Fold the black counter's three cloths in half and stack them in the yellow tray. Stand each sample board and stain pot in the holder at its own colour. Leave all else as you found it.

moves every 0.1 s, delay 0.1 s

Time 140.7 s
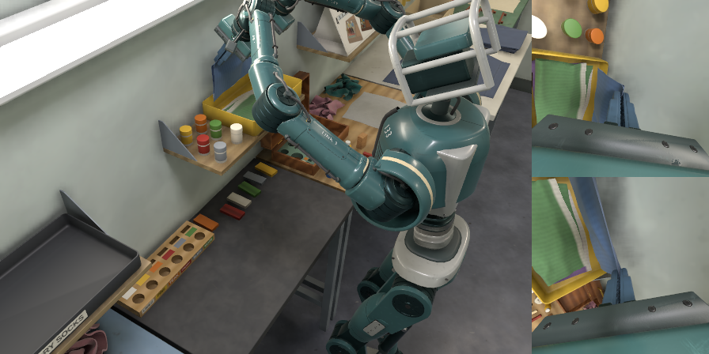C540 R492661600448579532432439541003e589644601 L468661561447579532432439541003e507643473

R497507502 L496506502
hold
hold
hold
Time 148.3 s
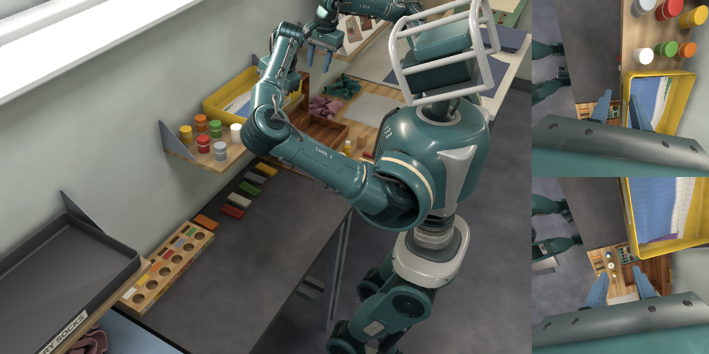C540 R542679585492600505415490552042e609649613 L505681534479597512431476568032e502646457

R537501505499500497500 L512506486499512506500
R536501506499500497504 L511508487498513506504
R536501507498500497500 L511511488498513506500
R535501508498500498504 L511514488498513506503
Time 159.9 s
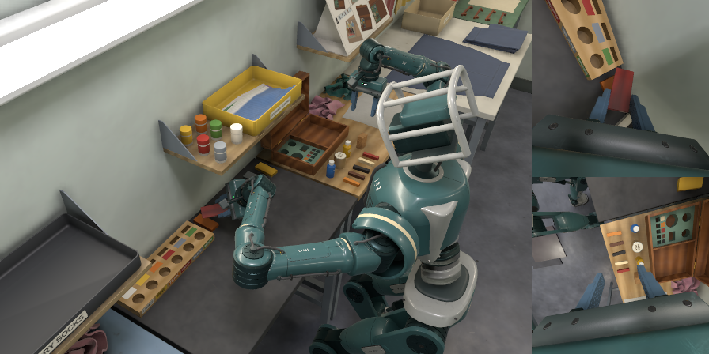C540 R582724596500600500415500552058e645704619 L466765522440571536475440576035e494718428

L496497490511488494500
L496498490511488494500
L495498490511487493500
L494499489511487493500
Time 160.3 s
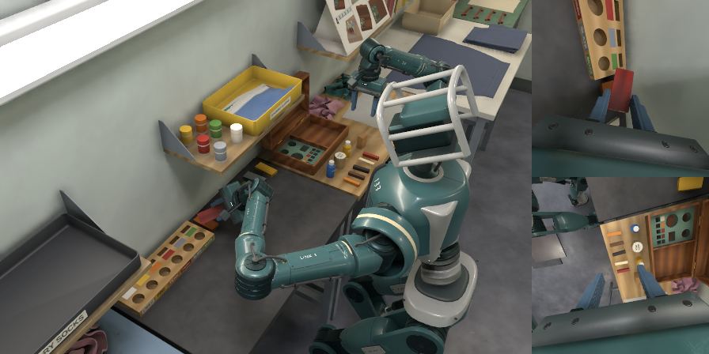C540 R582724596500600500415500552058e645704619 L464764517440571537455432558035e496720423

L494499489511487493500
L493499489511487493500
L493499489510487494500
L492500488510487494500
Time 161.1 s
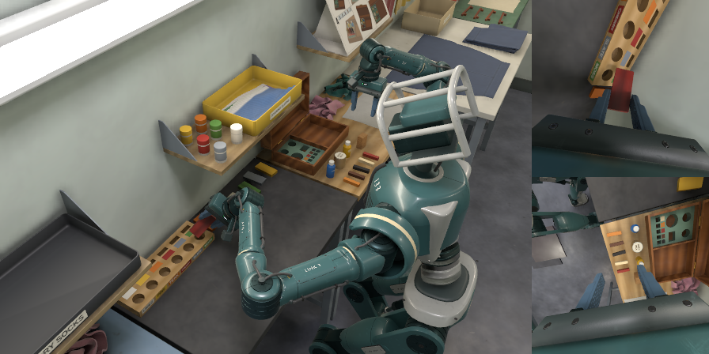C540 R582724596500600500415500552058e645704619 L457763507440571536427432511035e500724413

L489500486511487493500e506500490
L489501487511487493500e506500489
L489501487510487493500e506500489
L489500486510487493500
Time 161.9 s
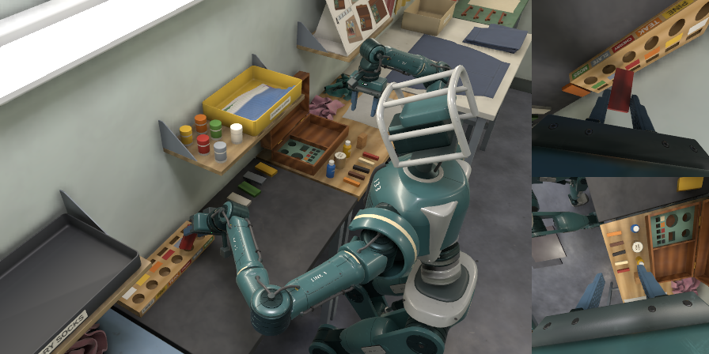C540 R582724596500600500415500552058e645704619 L447764495439571536421453460035e505726404

L489501490511487494500
L489501492511488494500
L489501493511488493500
L489500494511487493500
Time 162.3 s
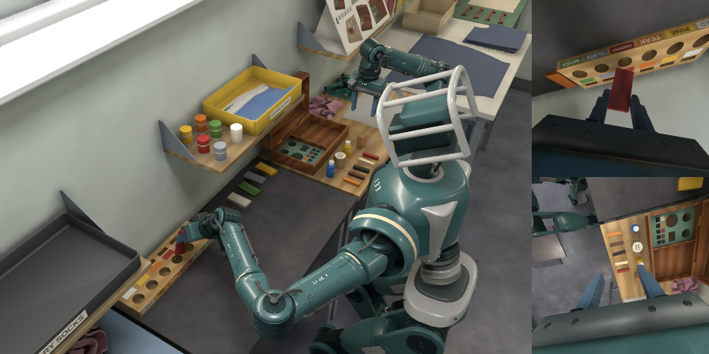C540 R582724596500600500415500552058e645704619 L443764491440571537427469439035e507727402

L489501495510487493500
L486502499510487493500
L481503504511488494500
R500500500 L475505509511488494500
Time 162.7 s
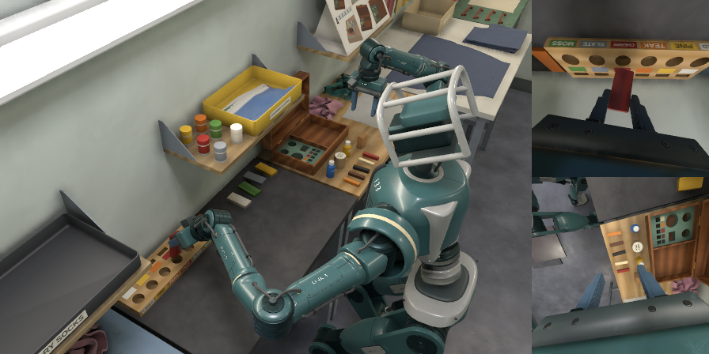C540 R582724596500600500415500552058e645704619 L437765490440571536439488422035e506728403

L472506513510489494500
L475505514506494496500
L481503511502498499500e491498516
L490502506
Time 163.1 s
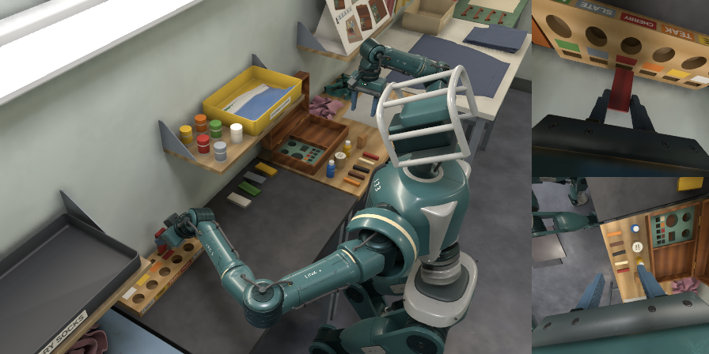C540 R582724596500600500415500552058e645704619 L426767495441571537448502414035e501729411

hold
hold
hold
L501501500
L502502500
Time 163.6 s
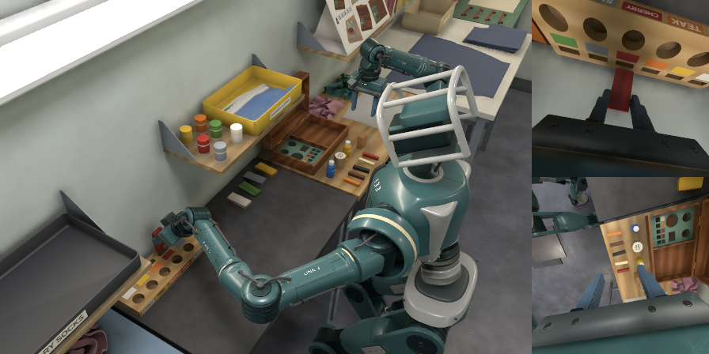C540 R582724596500600500415500552058e645704619 L424768496440571537449502414035e500729413

L502504500
L502505500
L501506500
L501506499
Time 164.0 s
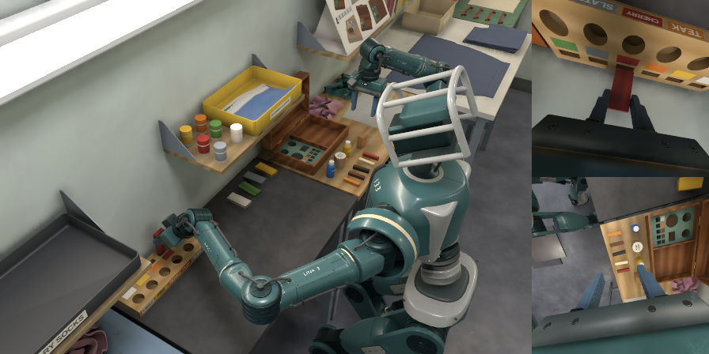C540 R582724596500600500415500552058e645704619 L425769496440571537449502414035e500729413

L500506500
L500505500
L500505500
L500506500
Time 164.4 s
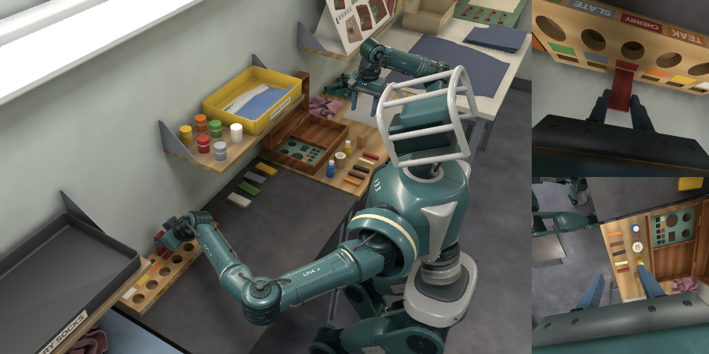C540 R582724596500600500415500552058e645704619 L425772496440571537448501414035e500730413

L500506500
L501506500
L501505500
L500505500
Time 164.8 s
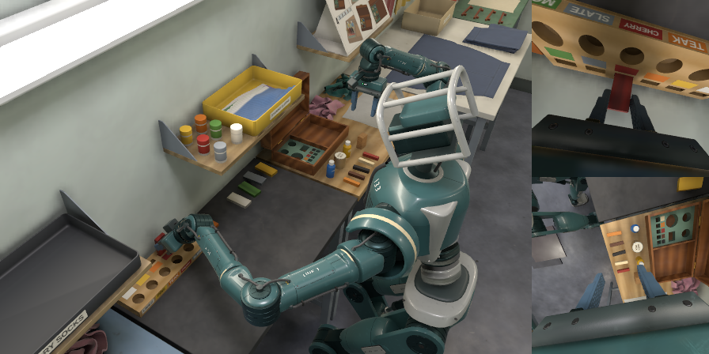C540 R582724596500600500415500552058e645704619 L425774496440571537448502414035e500731413

L500505499
L500505500
L500504500
L500500500
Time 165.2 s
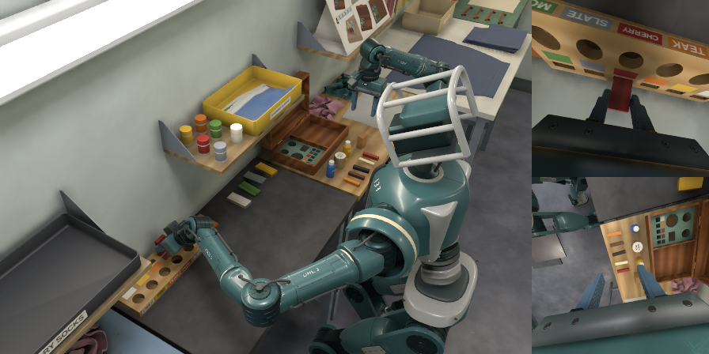C540 R582724596500600500415500552058e645704619 L425776496440571537449502414035e500731413

hold
hold
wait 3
L500500500500500500510
L500500500500500500509
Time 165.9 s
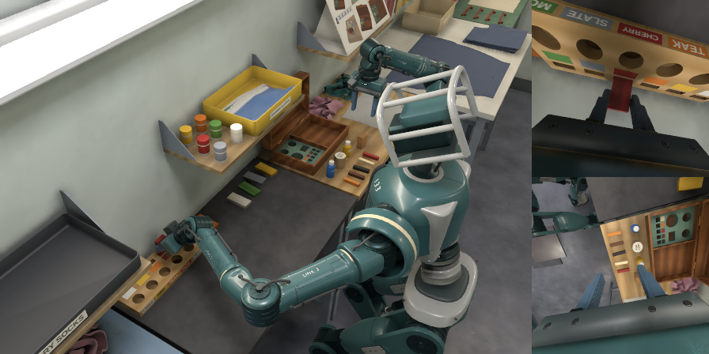C540 R582724596500600500415500552058e645704619 L425776496440571537449502414035e500731413

hold
hold
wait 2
L507492496
L514484491500501500500
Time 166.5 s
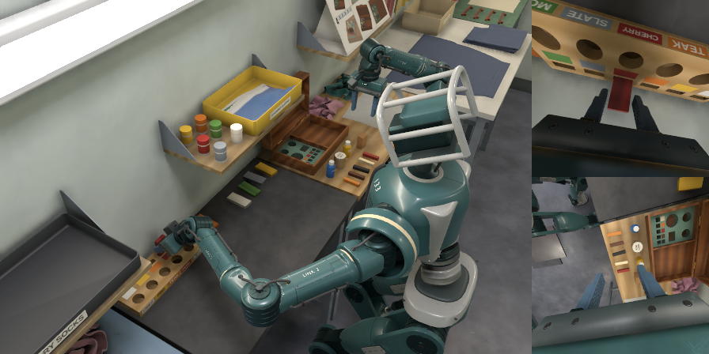C540 R582724596500600500415500552058e645704619 L425776496440571537449502414044e500731413

L518480489497504502500
L520482491493508505500
L520486494490511506500
L519490497489512507500
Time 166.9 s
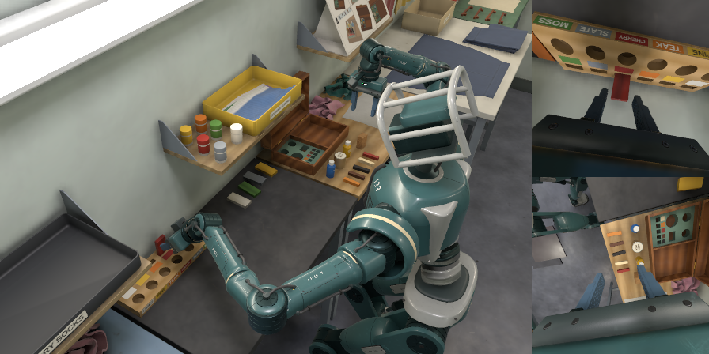C540 R582724596500600500415500552058e645704619 L433769492440571537443495418044e504729406

L516495500489512507500
L513499502489512507500
L511500503489513506500
L511500503489513506500
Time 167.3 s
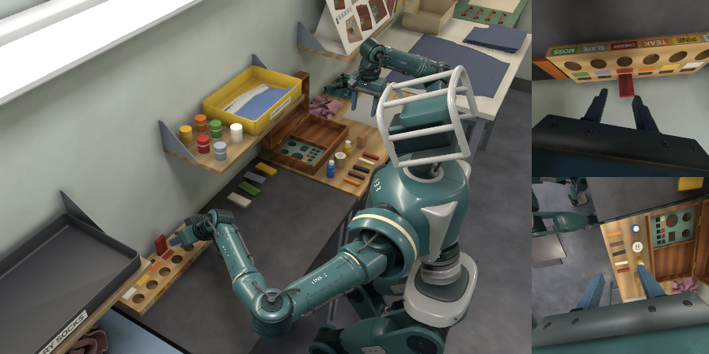C540 R582724596500600500415500552058e645704619 L440766492439571536431476432044e506728403

L511500503490513506500
L511500504490513507500
L511500505489513507500
L510500505489512507500
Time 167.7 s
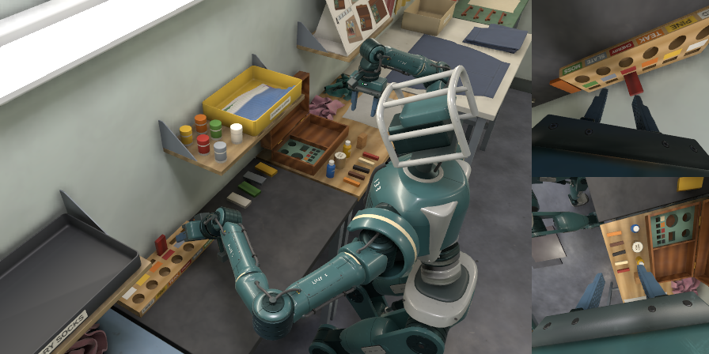C540 R582724596500600500415500552058e645704619 L445766493440571537422459452044e506727403

L510500505489512506500
L510500505489513506500
L509500506489513507500
Re499500500 L509500506489513507500e498495503
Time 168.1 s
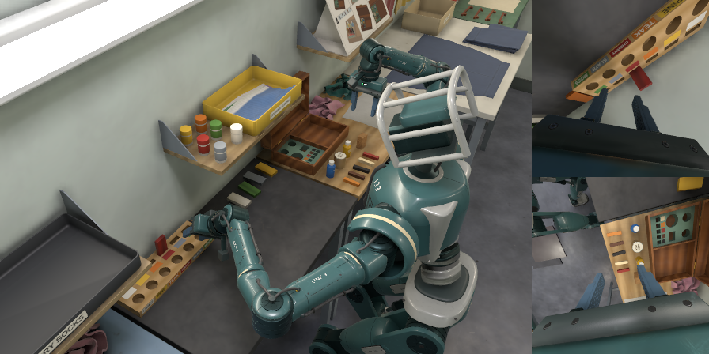C540 R582724596500600500415500552058e645704619 L449766495440571537420445475044e506727403

L509500506489513506500
L508500506490512506497
L508500507490512507500
L507500507489513507500
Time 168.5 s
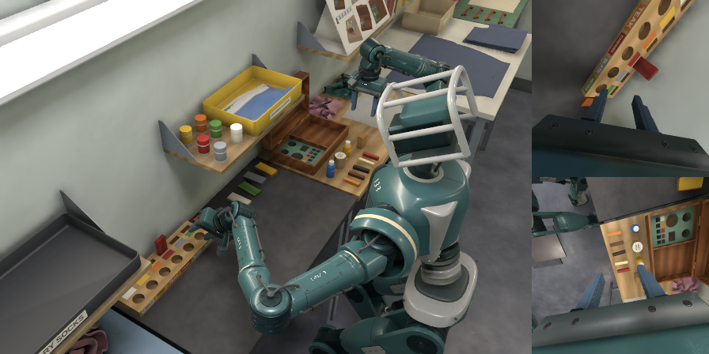C540 R582724596500600500415500552058e644704619 L453766498440571537424435500041e505726405

L507500507489513507500
L506500507489513506500
L506500508489513506500
L505500508490512507500
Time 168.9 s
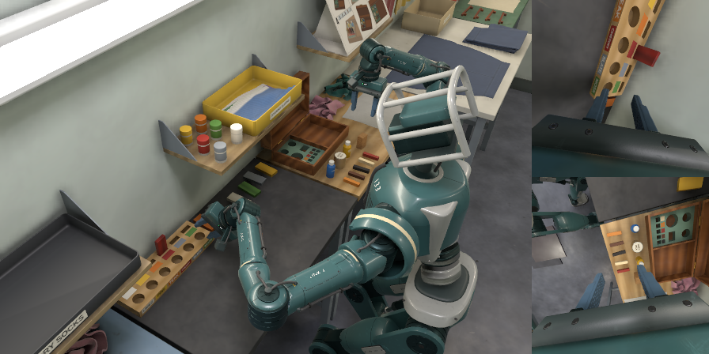C540 R582724596500600500415500552058e644704619 L456766501440571537434430526041e503725407

L505500508490512507500
L505501508489513507500
L505501509489513506500
L505501509489513506500
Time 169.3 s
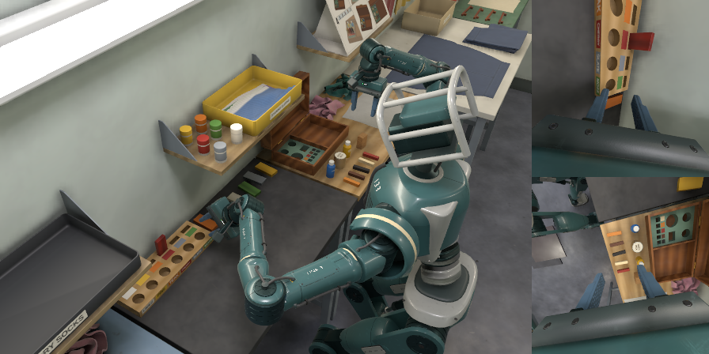C540 R582724596500600500415500552058e645704619 L458766505439571537448430549041e502724410

L505502508489513507500
L506503509490513507500e496495509
L506504509490512507500e496494509
L505503509489512507500
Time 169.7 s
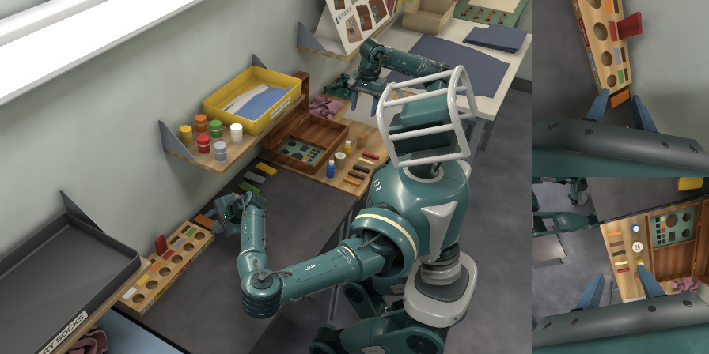C540 R582724596500600500415500552058e645704619 L460767509440571537467436569041e500723413

L505504508489513506500
L505504508490513506500
L506505508490512507500
L505505509489512507500
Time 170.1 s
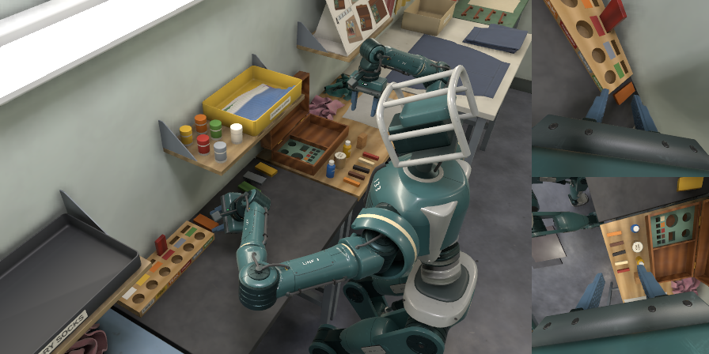C540 R582724596500600500415500552058e645704619 L463769512440571537487446583041e498721417

L505505508489513507500
L505505507489513506500
L505506507489513506500
L504507507490513507500
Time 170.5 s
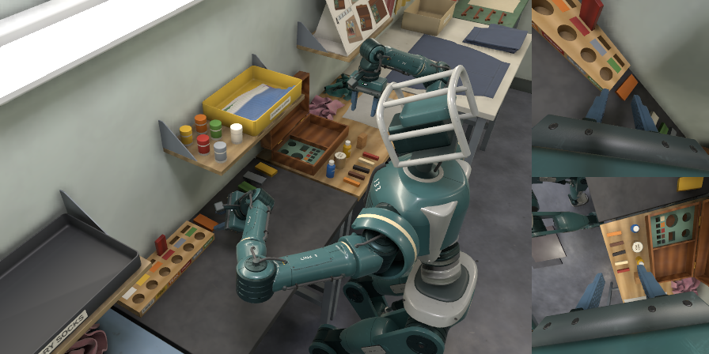C540 R582724596500600500415500552058e645704619 L465771516440571537509460591041e496720421

L504507507490513507500
L504507507489512506500
L501508508490513506500
L499510509490514506500
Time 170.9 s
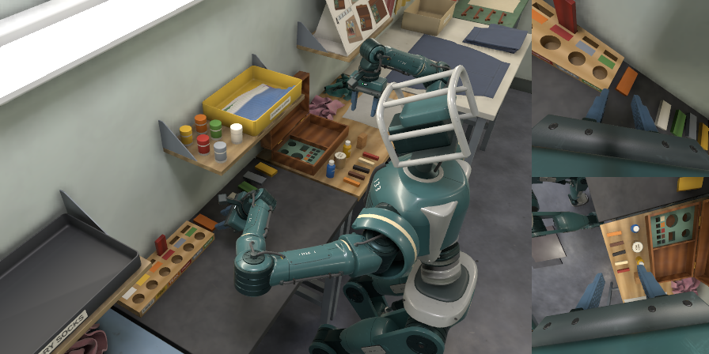C540 R582724596500600500415500552058e645704619 L466774519440571537530478593041e495719425

L494513511491514507500
L490515513492514506500e497498513
L490514511493511504500
L493508508495507503500
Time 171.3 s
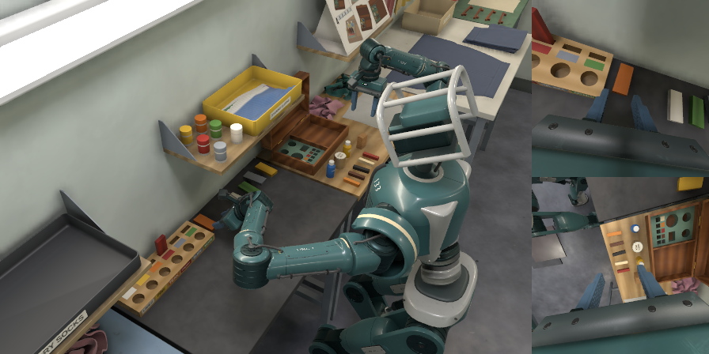C540 R582724596500600500415500552058e645704619 L464779524441571539551494586041e494719430

L497504504498504502500
L499501501
L500500499500500500500
hold
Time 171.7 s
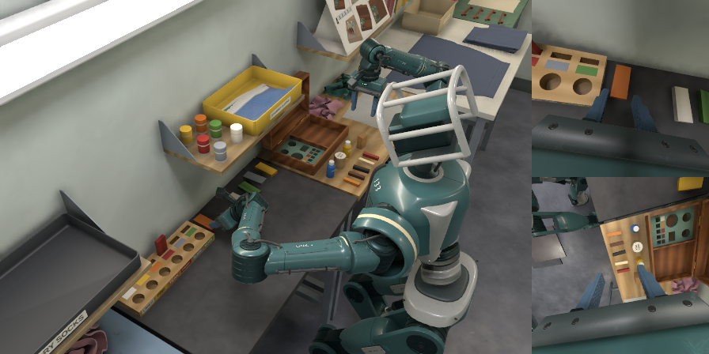C540 R582724596500600500415500552058e645704619 L462782526442571540557500582041e493719432

L500500500
L498502501
L497503502
L497504503
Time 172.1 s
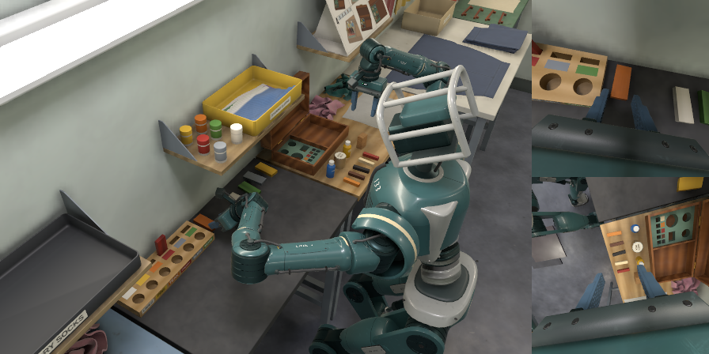C540 R582724596500600500415500552058e645704619 L462782526442571540557500582041e493719432

L497504502
L496504502
L496504502
L497504502500499500500
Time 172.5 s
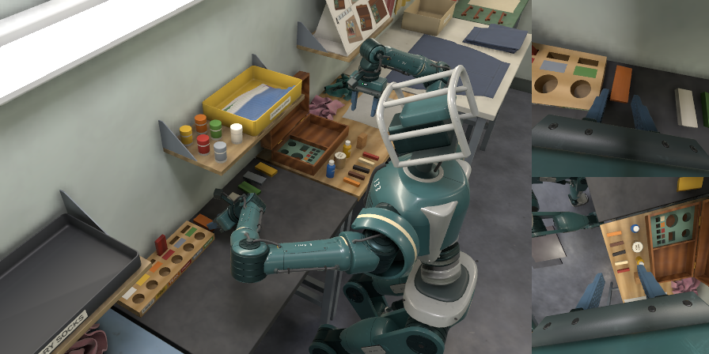C540 R582724596500600500415500552058e645704619 L460784527442571540557500582041e493720433

L497504502
L497504503
L497504502
L497504502
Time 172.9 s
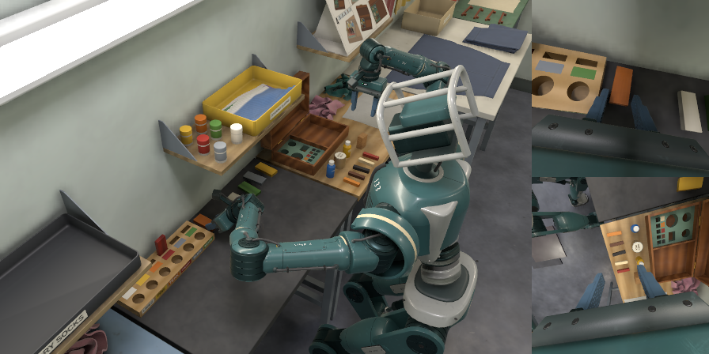C540 R582724596500600500415500552058e645704619 L459786528442571540556500583041e493721435

L497504502
L496504502
L496504502
L497504503
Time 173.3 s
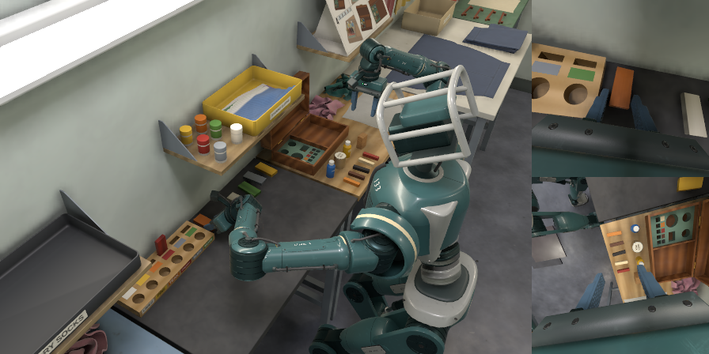C540 R582724596500600500415500552058e645704619 L457787529442571540556500583041e492722436

L497504503
L497503502
hold
L500501500
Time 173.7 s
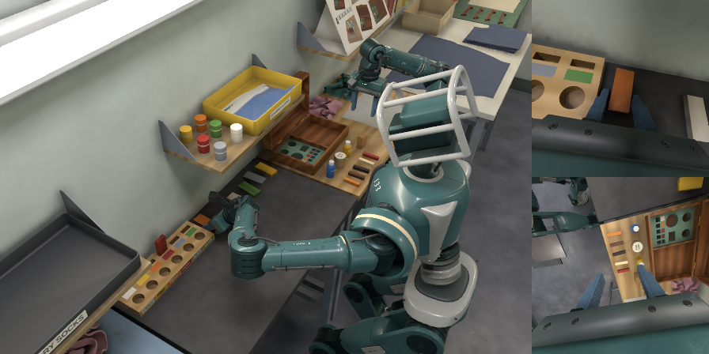C540 R582724596500600500415500552058e645704619 L456789530442571540556500583041e492723438

hold
hold
L500500500500500500483
hold
hold
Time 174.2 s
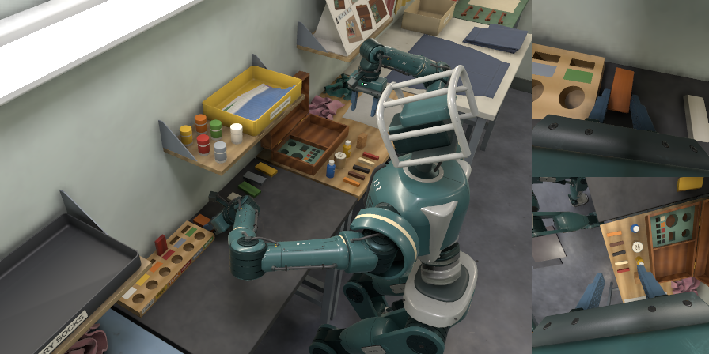C540 R582724596500600500415500552058e645704619 L456789530442571540556500583036e492723438

hold
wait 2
L501489499
L502478498500499500500
L505472495503496498500
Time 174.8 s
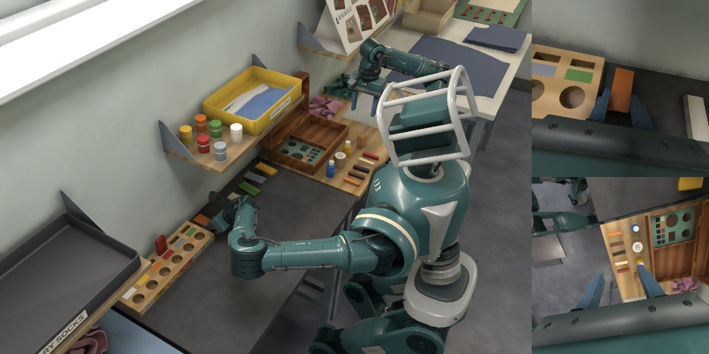C540 R582724596500600500415500552058e645704619 L456788530442571540556500583035e492722437

L507473490506492496500
L507477483508488495500
L507481478508487494500
L505485477509486494500
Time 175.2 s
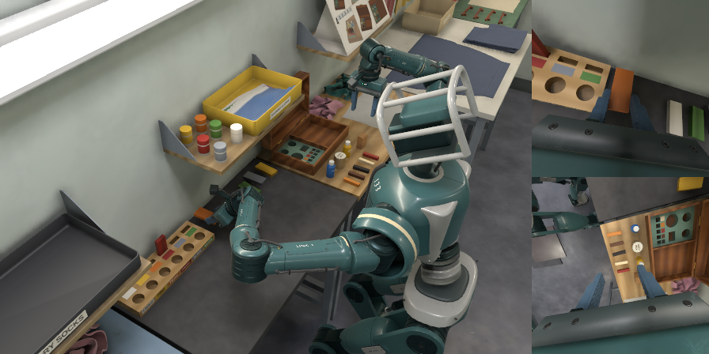C540 R582724596500600500415500552058e645704619 L459776525441571539546490588035e494718431

L503488479509486494500
L500491483509487494500
L497492487510487494500
L496494488511487493500
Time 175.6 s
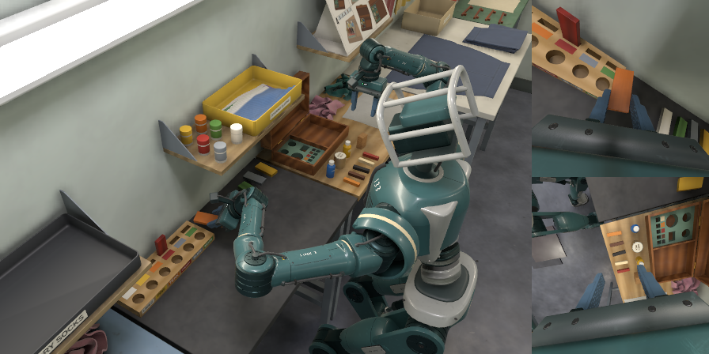C540 R582724596500600500415500552058e645704619 L460770516439571536526474593035e496718422

L496494489511488493500
L496494490510488494500
L496494491510488494500
L496495491511487494500
